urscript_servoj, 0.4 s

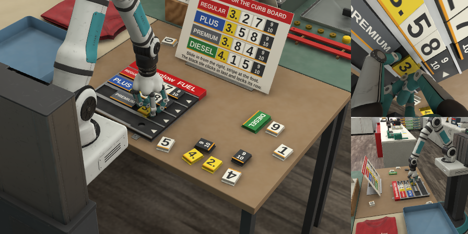R joints -5 26 128 -2 26 101, 461 30 33, -1 -2 -100, -8 -100 2, 50, tips 0 -43 147, -20 7 93, 16 25 148, -14 23 148, 13 4 121. Torso joints 665. Base. Camera -823 -895 1280, 65 42 -63, 54 -84 0
servoj([-0.0811, 0.4597, 2.2300, -0.0328, 0.4620, 1.7654])
rq_move(174)
set_thumb([0.000, -0.043, 0.147])
set_index([-0.020, 0.007, 0.093])
set_middle([0.016, 0.025, 0.148])
set_ring([-0.014, 0.023, 0.148])
set_little([0.013, 0.004, 0.121])
set_torso([0.665])
set_base([0.000, 0.000, 0.0000])

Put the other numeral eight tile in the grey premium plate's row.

servoj([-0.1113, 0.3816, 2.2404, -0.0292, 0.5310, 1.7826])
rq_move(168)
set_thumb([0.000, -0.041, 0.147])
set_index([-0.020, 0.006, 0.093])
set_middle([0.019, 0.026, 0.147])
set_ring([-0.018, 0.026, 0.147])
set_little([0.014, 0.005, 0.119])
